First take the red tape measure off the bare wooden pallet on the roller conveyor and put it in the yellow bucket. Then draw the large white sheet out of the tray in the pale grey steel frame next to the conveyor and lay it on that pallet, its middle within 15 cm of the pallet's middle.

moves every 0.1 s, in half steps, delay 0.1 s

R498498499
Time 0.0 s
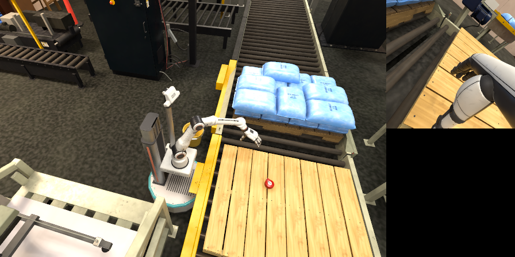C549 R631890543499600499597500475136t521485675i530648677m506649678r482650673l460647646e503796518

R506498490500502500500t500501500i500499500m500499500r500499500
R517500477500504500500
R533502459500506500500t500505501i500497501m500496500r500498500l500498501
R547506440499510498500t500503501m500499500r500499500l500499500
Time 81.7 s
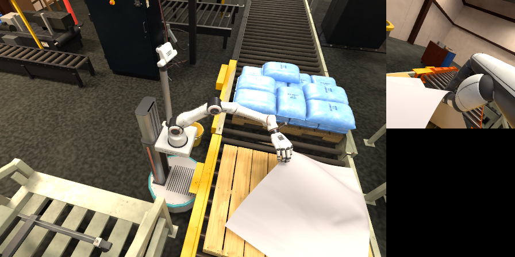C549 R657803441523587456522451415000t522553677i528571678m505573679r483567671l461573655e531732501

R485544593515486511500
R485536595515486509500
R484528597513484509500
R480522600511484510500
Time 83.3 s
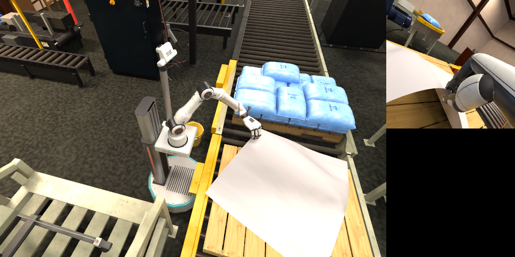C549 R627836515524592468560460431000t522554677i529574679m506571677r483567671l461573655e516720526

R479516506
R490502501501498502500
hold
R499496498502500501500
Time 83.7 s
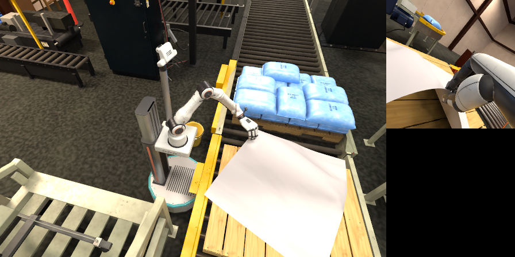C549 R624839517524591467561459432000t522554677i529574679m506571677r483567671l461573655e516721528

hold
hold
R496496499502498499500
hold
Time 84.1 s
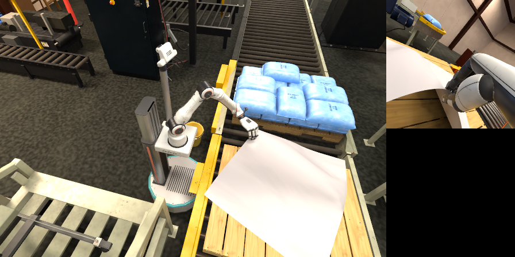C549 R624839517524592468561460432000t522554677i529574679m506571677r483567671l461573655e516721528

R498498499502500499500
hold
hold
hold
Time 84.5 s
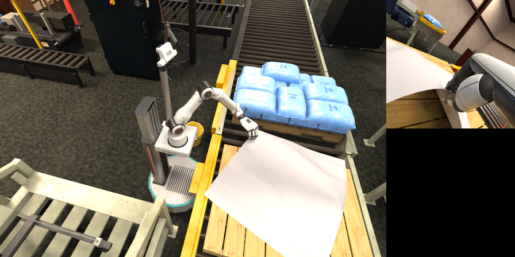C549 R624839517524592468561460432000t522554677i529574679m506571677r483567671l461573655e516721528

hold
hold
hold
hold
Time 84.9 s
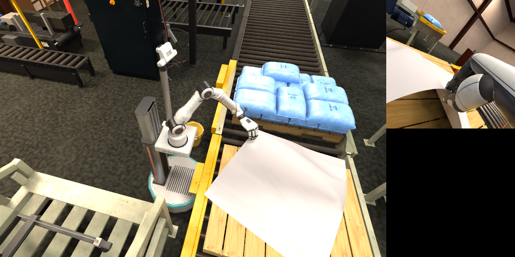C549 R624839517524592468561460432000t522554677i529574679m506571677r483567671l461573655e516721528

hold
hold
hold
hold
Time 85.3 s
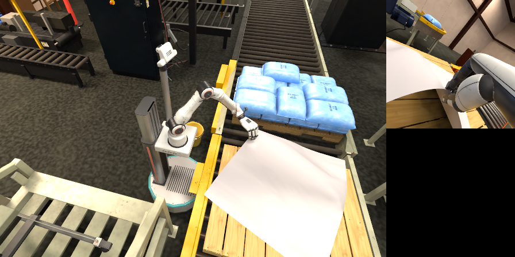C549 R624839517524592468561460432000t522554677i529574679m506571677r483567671l461573655e516721528

hold
hold
hold
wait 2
R489512497499498498500
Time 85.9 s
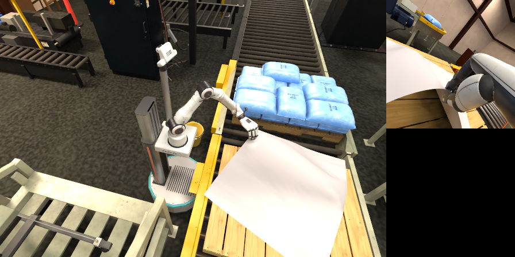C549 R624839517524592468561460432000t522554677i529574679m506571677r483567671l461573655e516721528

R478532493499498496500
R465556491498498494500
R458570488496498493500
R449576486496496493500
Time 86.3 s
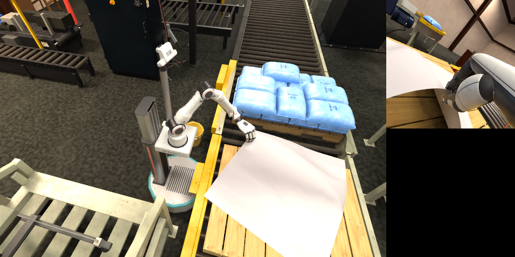C549 R618850515528590466560456433000t522554677i529574679m506571677r483567671l461573655e519724530

R447574485496496493500
R448570482498494492500
R451568480498494494500
R450566476498494494500
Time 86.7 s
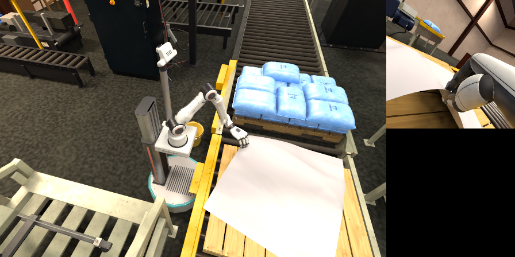C549 R608864512534588466560452437000t522554677i529574679m506571677r483567671l461573655e523729533

R456558472498494494500
R458556465496494493500
R461556461496494493500
R466556457494494493500
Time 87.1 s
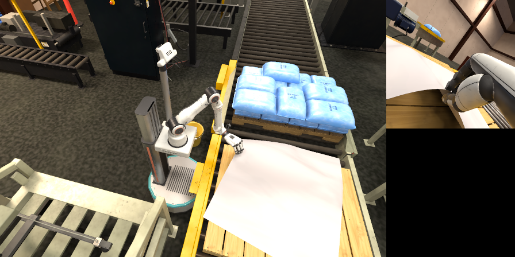C549 R599878506540585465561447441000t522554677i529574679m506571677r483567671l461573655e529738535

R469554452494494491500
R475552451494494491500
R477552450492494492500
R479550452492492494500
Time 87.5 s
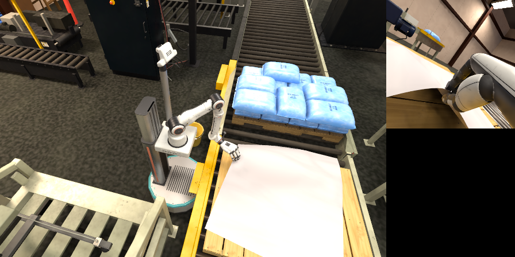C549 R593891494547580462560439448000t522554677i529574679m506571677r483567671l461573655e541757532

R481548451494490493500
R482548453494492493500
R482548455495492495500
R485544456495490495500
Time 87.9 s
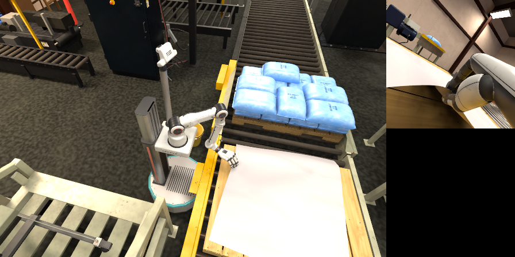C549 R590902484553576462561435455000t522554677i529574679m506570677r483567671l461573655e548773523

R484544455495490497500
R484544455497492497500
R486540454499492496500
R486538452498492499500
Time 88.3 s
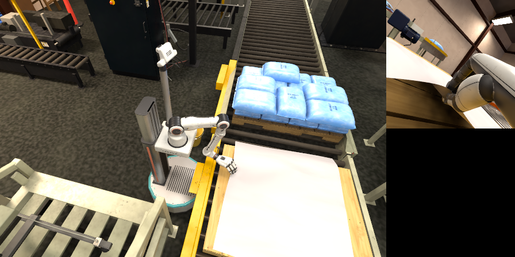C549 R587912475557573463562432461000t522554677i529574679m506570677r483567671l461573655e551787507

R487536450498492499500
R486530448499492496500
R488524445499492496500
R488520445497494497500
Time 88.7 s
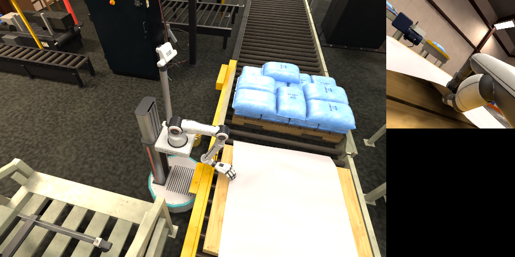C549 R585919465560572465563431465000t522554677i529574679m506570677r483567671l461573655e550795493

R485518444497494497500
R484514444497494495500
R481510443497496495500
R484506455497496497500
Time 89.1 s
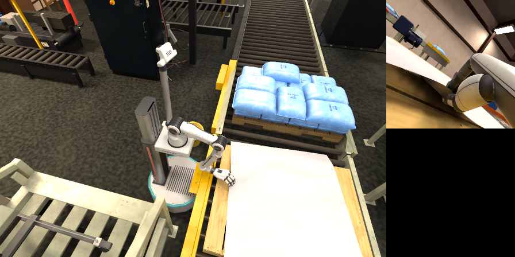C549 R582923452564568465562427471000t522553677i529573679m506571677r483567671l461573655e542803468

R488502468497498497500
R491500482
hold
hold
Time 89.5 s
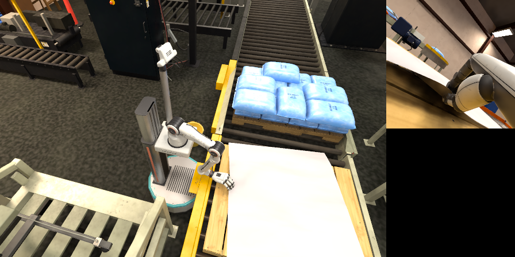C549 R580923447565567464561426472000t522553677i529573679m506571677r483567671l461573655e538805462

hold
hold
hold
R499500498
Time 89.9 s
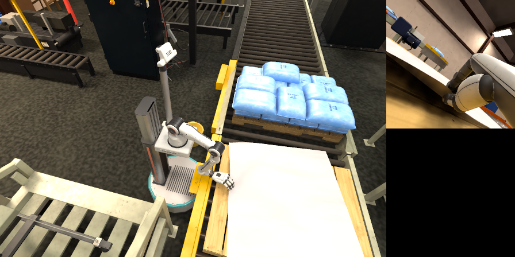C549 R580923447565567464561426472000t522553677i529574679m506570677r483567671l461573655e538805462

hold
hold
R498498501500498500500
hold
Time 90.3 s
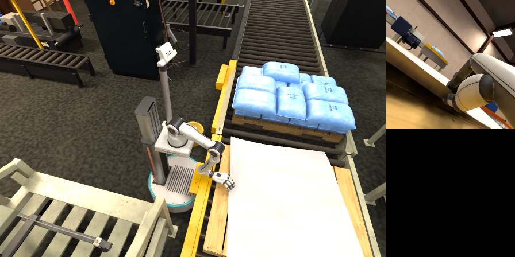C549 R581924447565567464561426472000t522554677i529574679m506570677r483567671l461573655e538805462

hold
hold
hold
hold
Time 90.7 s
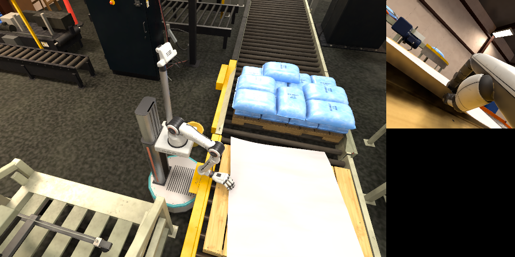C549 R581923447565567464561426473000t522554677i529574679m506570677r483567671l461573655e538805461

hold
hold
hold
hold
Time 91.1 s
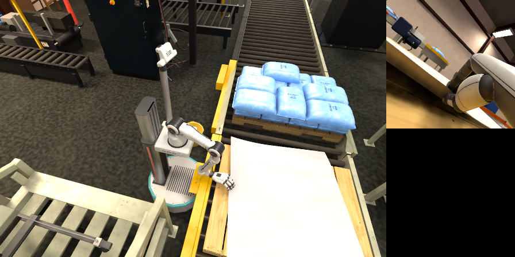C549 R581923447565567464561426473000t522554677i529574679m506570677r483567671l461573655e538805461

hold
hold
hold
hold
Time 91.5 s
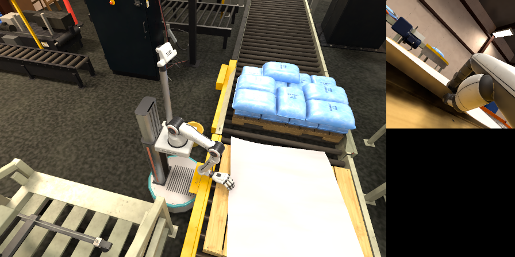C549 R581923447565567464561426473000t522554677i529574679m506570677r483567671l461573655e538805461

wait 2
Rt503533487m501492497
Rt501522492i500489496m500500499r499506501l499506500
Rt500503497i501505499m500511500r500509500l499512500
Rt499491499i501508498m500517501r500515501l500516500
Rt498488500i500516500m500516501r499518501l500511500
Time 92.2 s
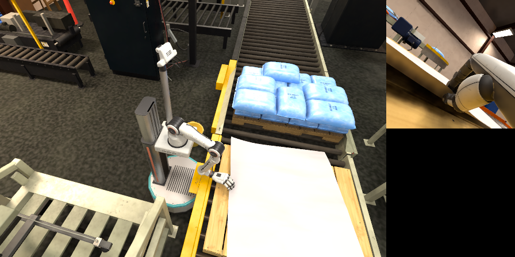C549 R581923447565567465561426473000t523554677i529575679m505575677r483572672l460579655e538805461

Rt498486501i500514500m500510501r499514501l501509500
Rt499492500i500507500m500503500
hold
R496498501t500497500i500501500r500502500l500502500
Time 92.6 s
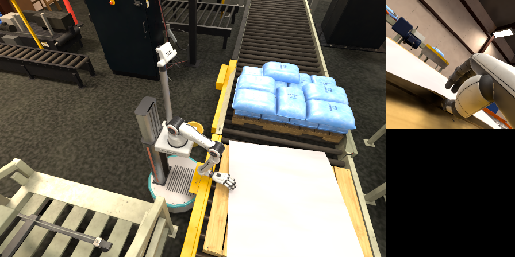C549 R581923447565567465561426473029t521540676i530590678m506591678r482590673l461593655e538805461

R485496506504502501500t500499500i500501500
R473494509507504502500t501499500i500502500m500502500r500502500l500502500
R466492511507504504500
R464494513507504504500i500502500m500503500r500502500l500502500
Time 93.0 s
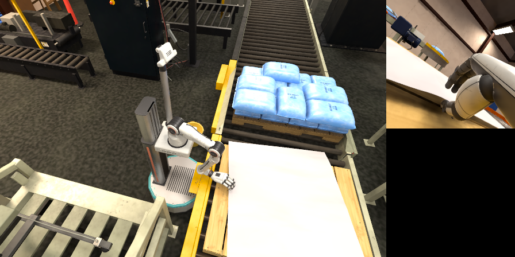C549 R578923448564569466562427470032t521538676i530591678m506591678r482592673l461595655e538804461

R460492514506502507500
R459492517504502507500i500502500m500502500r500503500l500503500
R458486515504502507500i500502500
R457480517504502509500t500498500i500503500m500503500r500503500l500504500
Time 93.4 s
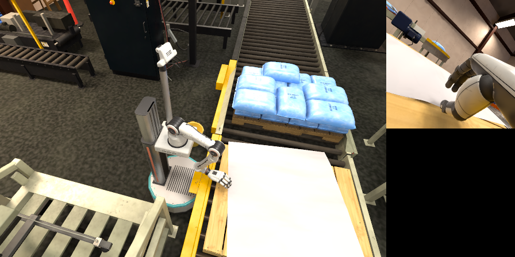C549 R568921452559574468565433465035t521537676i530594678m506594678r482595673l461598655e538800460

R462470514504502507500i500503500
R470458512502500506500t500497500i500504500m500504500r500503500l500503500
R485444506501500502500r500503500l500502500
R502434499t500497500i500503500m500503500r500504500l500503500
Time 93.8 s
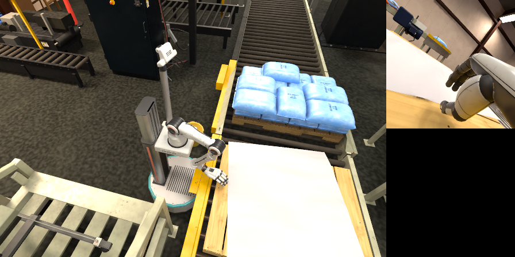C549 R560915455555577469568437463041t521536676i530597678m506597678r482598673l461601655e538793459

R515430496497500497500t500497500i500503500m500503500r500503500l500503500
R523426492497500495500t500496500i500503500m500503500r500503500l500504500
R525420492t500496500i500504500m500504500r500503500l500504500
R521418493498502494500r500503500
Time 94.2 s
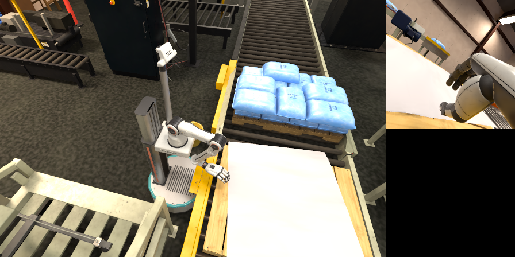C549 R564898454556576468567435463049t521531676i530602678m505602678r482602673l461606655e538773461

R513418495497502495500t500496500i500504500m500504500r500504500l500504500
R507428496497500497500
R504444499497500497500t500497500i500502500m500503500r500503500l500503500
R502466499i500501500l500501500
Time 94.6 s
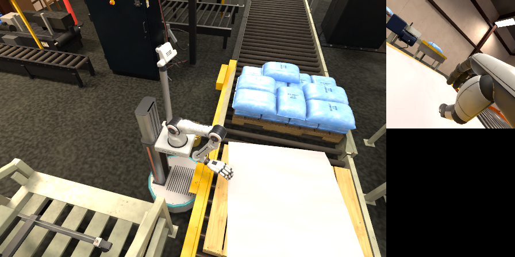C549 R566883453558575467565433464057t521528676i530606678m505606678r482607673l461610655e536760464

R500486500
R499496498499500498500
hold
hold
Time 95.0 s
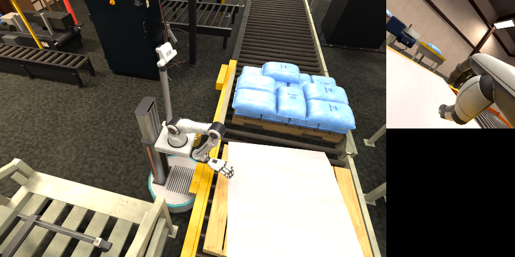C549 R567878452558574466564432464060t521526676i530607678m505607678r482608673l461611655e535756465

hold
hold
hold
hold
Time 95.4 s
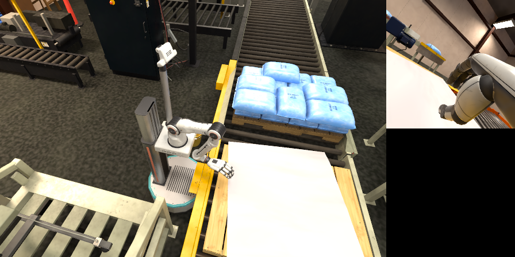C549 R567878452559574466564432464060t521526676i530607678m505607678r482608673l461611655e535756465

hold
hold
hold
hold
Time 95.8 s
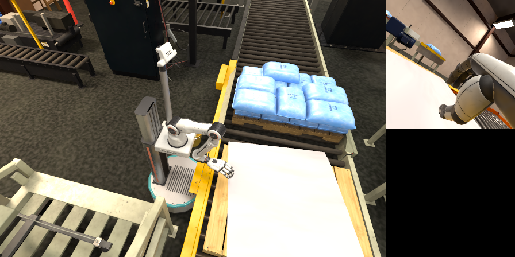C549 R567878452559574466564432464060t521526676i530607678m505607678r482608673l461611655e535756465

done
